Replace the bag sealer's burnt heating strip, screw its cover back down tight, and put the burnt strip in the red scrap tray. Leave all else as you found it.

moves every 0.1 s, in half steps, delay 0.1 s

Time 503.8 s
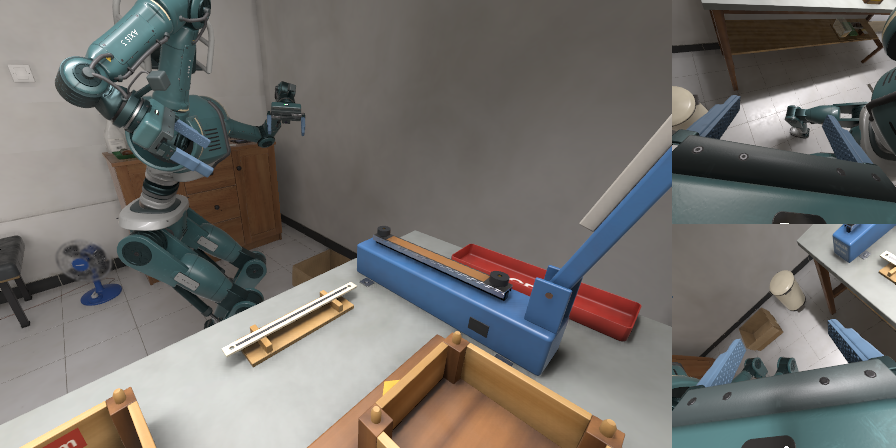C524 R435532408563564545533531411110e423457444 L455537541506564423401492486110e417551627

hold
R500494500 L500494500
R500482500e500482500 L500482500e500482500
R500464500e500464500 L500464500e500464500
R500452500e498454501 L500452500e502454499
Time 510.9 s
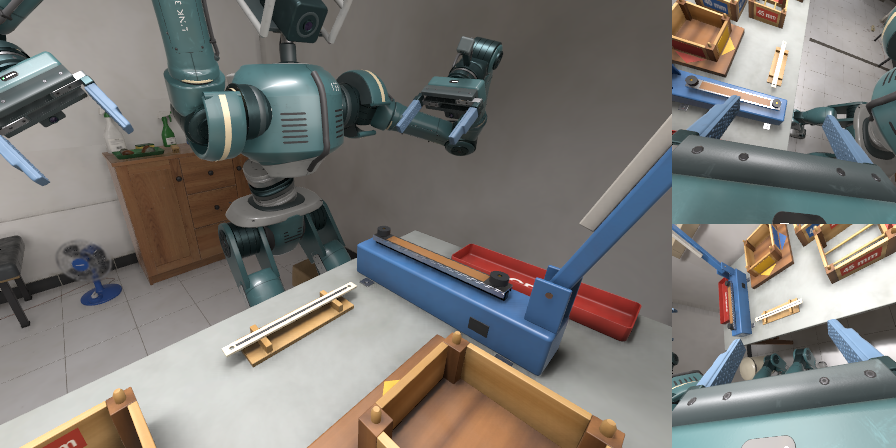C524 R417520353568569476433546442110e445444375 L542521405439564454435492575110e594536483

R484514521537526500500e508518472
R485514524541530501500e508518472
R482516527546534502500e508522470
R479514530547536504500e508524467
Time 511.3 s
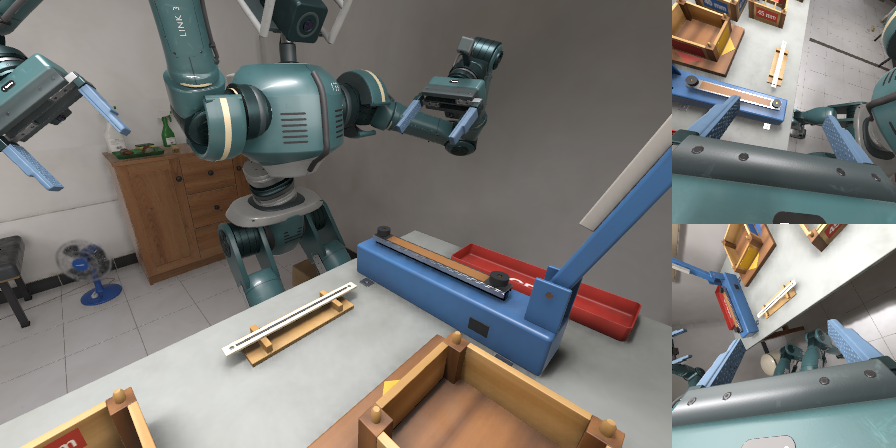C524 R413523358565575483425559471110e446447370 L542521405439564454435492575110e594536483

R480512533550540503500e506528466
R480510535553544506500e506530466
R479508537554548507500e507532464
R479504540556550509500e506534463
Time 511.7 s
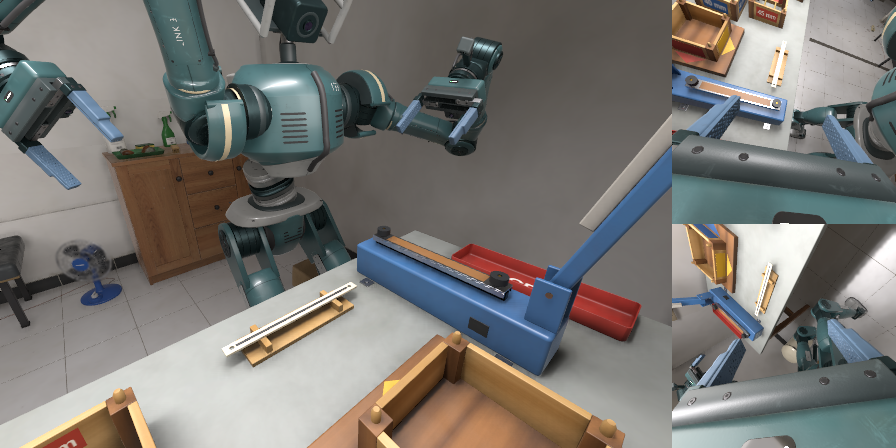C524 R409525365559581494421559516110e447453363 L542521405439564454435492575110e594536483

R479502543556554512500e506538463
R480498544559558514500e506540463
R482494545561560518500e505544464
R482490545561564521500e503546466
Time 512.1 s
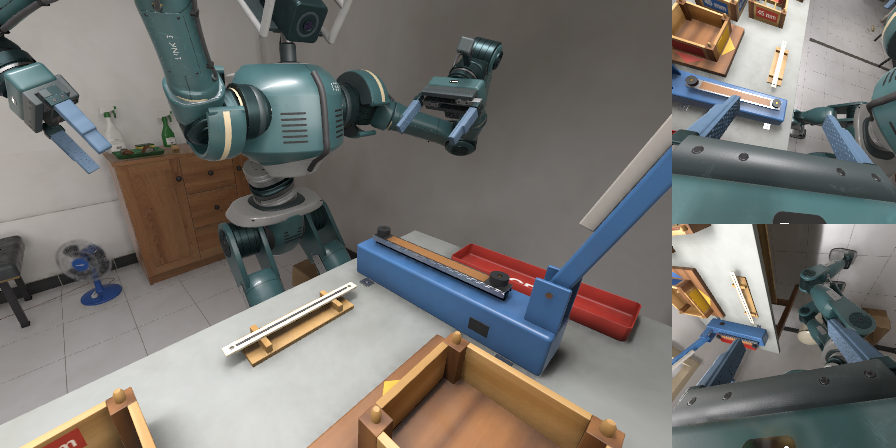C524 R405525374552585507434535566110e448460355 L542521405439564454435492575110e594536483

R484486547561568524500e500548466
R486482544561570527500e498550466
R489478543562572530500e498552466
R492472543562574532500e495554469
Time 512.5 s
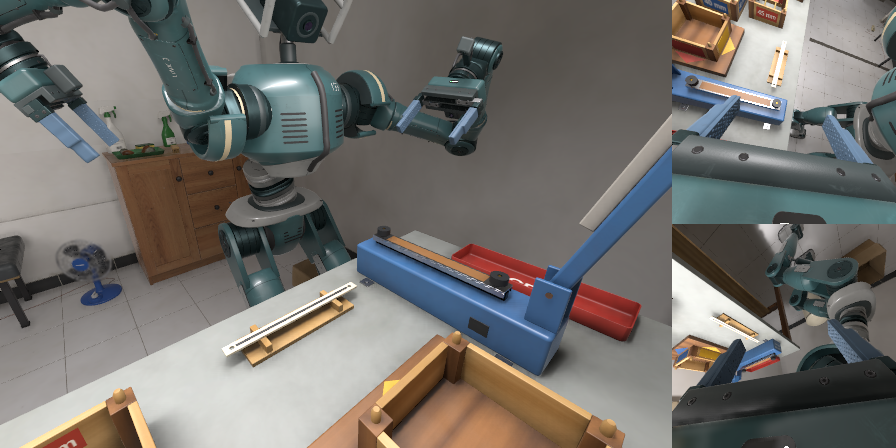C524 R401522384544587523473488596110e449470347 L542521405439564454435492575110e594536483

R497468543561576537500e494556471
R500464540560576541500e492558472
R505462536561578545500e491562474
R508458533560580550500e488560477
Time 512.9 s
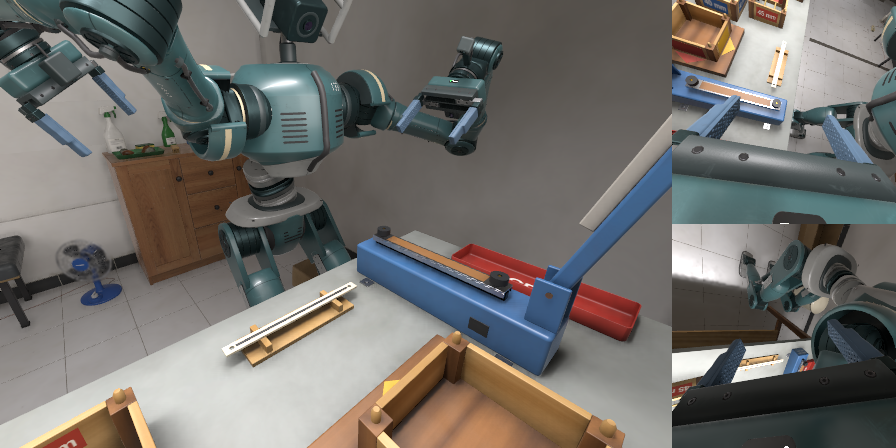C524 R400516393538584539533448579110e448482341 L542521405439564454435492575110e594536483

R513456527558582553500e486558480
R517456526557580557500e485556484
R523456520557580560500e482564484
R527456515555580561500e479558487
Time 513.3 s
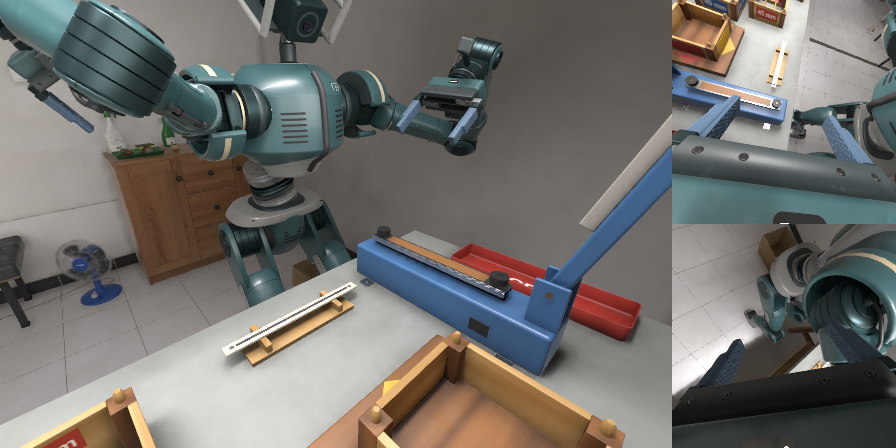C524 R403505400533577555588454510110e444498336 L542521405439564454435492575110e594536483

R531458511554580566500e477558490
R537458506552578569500e477556493
R543460500552576571500e474556496
R551460496554578576500e472554499
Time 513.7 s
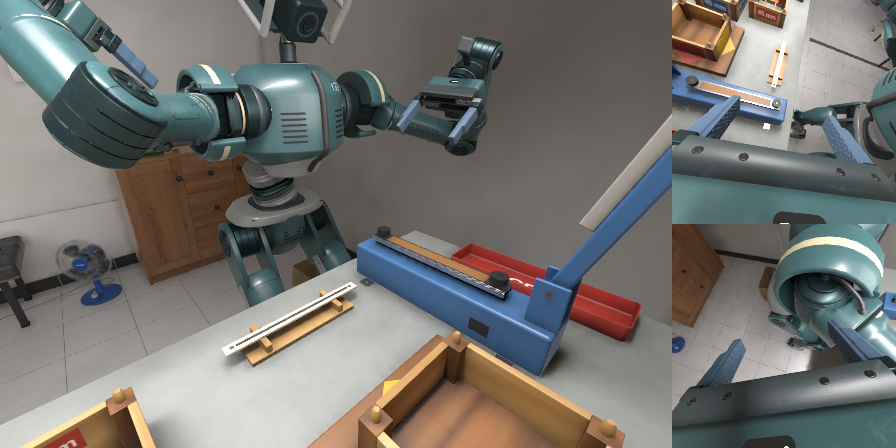C524 R411496401532569565585509448110e439510334 L542521405439564454435492575110e594536483

R576452492554582578500e462552501
R607446489544572565500
R627454488522550535500e470516501
R632468485502528507500e476498500
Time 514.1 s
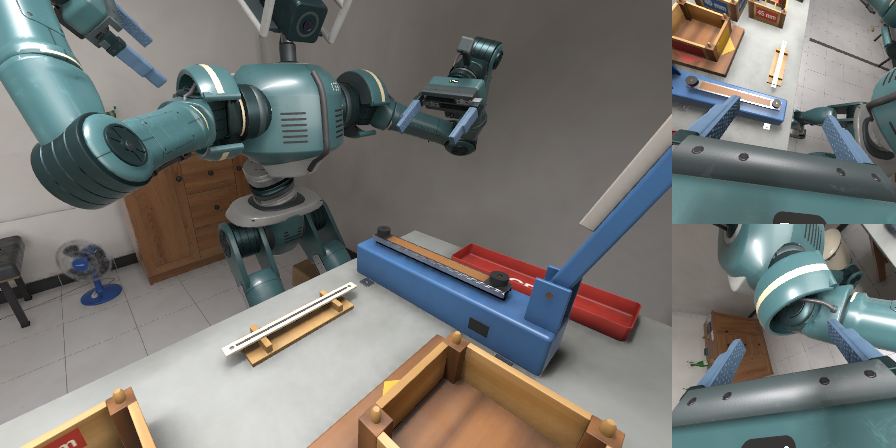C524 R429485399536561570531563429110e432518334 L542521405439564454435492575110e594536483

R629482479488518492500e479488500
R621498473481514489500e482488500
R617512469477512490500e487490500
R608524470472506492500e493490499
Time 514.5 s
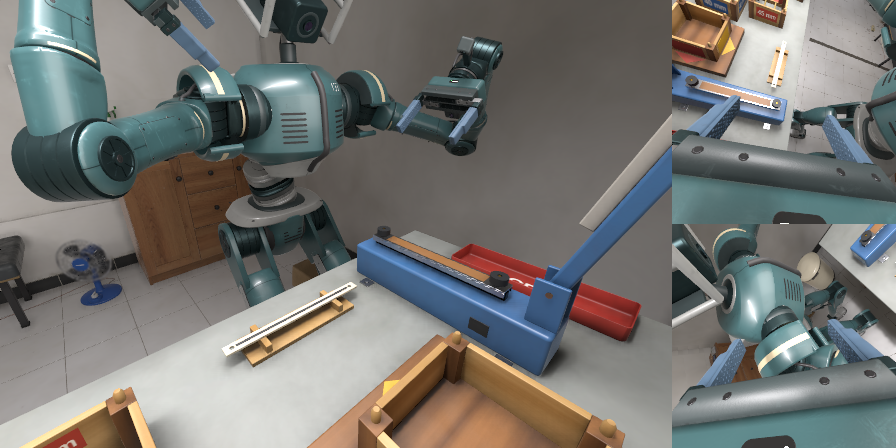C524 R453482395545565561522558422110e429517334 L542521405439564454435492575110e594536483

R599534472468502494500e493486499
R586540477466496497500e501482498
R575544480464492498500e507482498
R567546484466490500500e511480499
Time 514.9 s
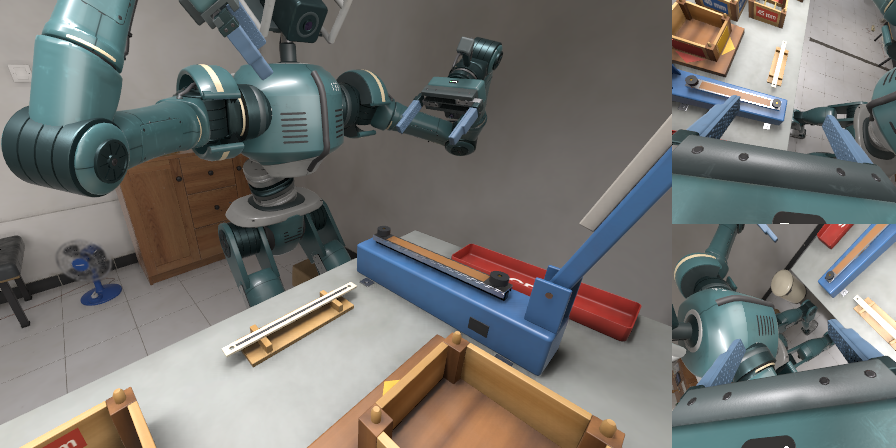C524 R474489388547576545521540411110e429514334 L542521405439564454435492575110e594536483

R558548484466488500500e510484498
R554548483466486500500e507482501
R547546482467486501500e507480501
R540546482468486504500e508484499
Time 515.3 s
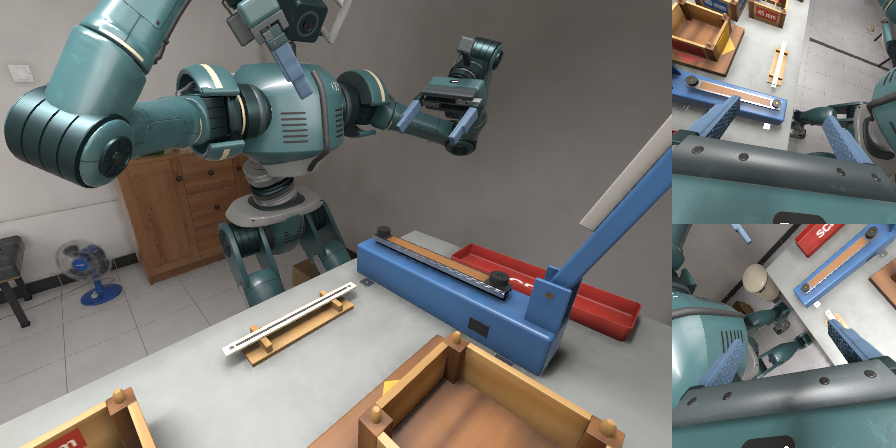C524 R487499384543585529527519406110e431511334 L542521405439564454435492575110e594536483

R534546482469484505500e506484500
R530544481472486505500e504484501
R527540481473486503500e503488500
R521538481475486505500e504486501
